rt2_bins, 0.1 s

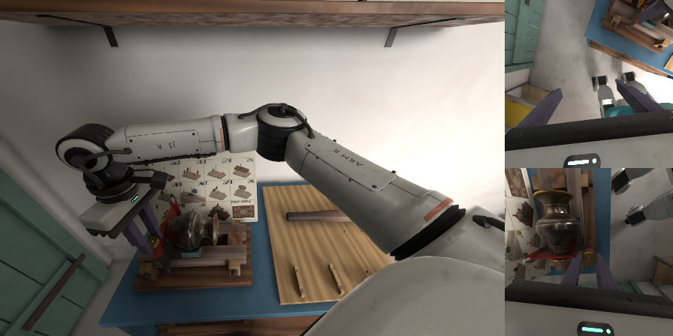R 470 32 215, -1 0 -100, -74 67 0, 29. L 300 230 348, 0 0 -100, 0 -100 0, 128. Base. Head -33 35. Camera 144 -48 599, 69 -45 -58, -54 -84 0

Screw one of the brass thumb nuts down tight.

0 128 128 128 128 127 117 253 128 128 128 128 128 128 0 128 128 128 128 128
